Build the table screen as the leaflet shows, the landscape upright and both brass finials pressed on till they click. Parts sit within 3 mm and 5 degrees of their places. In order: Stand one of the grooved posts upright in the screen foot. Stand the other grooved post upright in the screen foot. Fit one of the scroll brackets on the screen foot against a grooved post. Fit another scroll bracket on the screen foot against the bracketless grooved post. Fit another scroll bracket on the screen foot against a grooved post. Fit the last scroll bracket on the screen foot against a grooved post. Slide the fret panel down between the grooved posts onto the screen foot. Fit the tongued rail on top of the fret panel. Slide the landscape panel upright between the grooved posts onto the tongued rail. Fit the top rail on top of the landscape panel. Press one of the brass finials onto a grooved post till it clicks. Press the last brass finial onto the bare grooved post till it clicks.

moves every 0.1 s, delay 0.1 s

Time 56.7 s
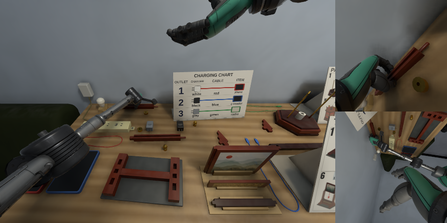C540 R510499345418472550459590483096t515488623i521606624m504606625r487607622l472604602e612515264 L450614403468592522497522402019t513472624i525438626m507437625r490460562l479461556e435564289 E500530

R499496501496501507500 L499481494r500500497l500500498
R499493500494501511500 L495464489500499496500e470494496
R498491498492501514500 L491453482499499493500r500499497l500499498
R498491498491501516500 L487449477499499491500
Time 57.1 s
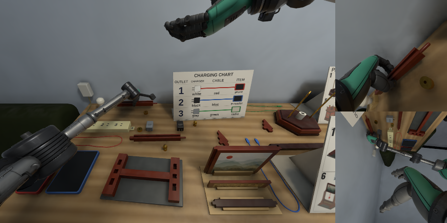C540 R510496345424464554446580476096t515488623i521606624m504606625r487607622l472604602e612517263 L448602398473594521499522402019t514472624i525438625m507437625r490460559l479460554e423563287 E500530

R498491499491501516500 L485450476499499489500
R498492499491502516500 L484452475499498488500r500499498l500499498
R497493499490502516500e502507499 L483453473498498488500
R498494499490502516500e502508500 L481455470498498487500
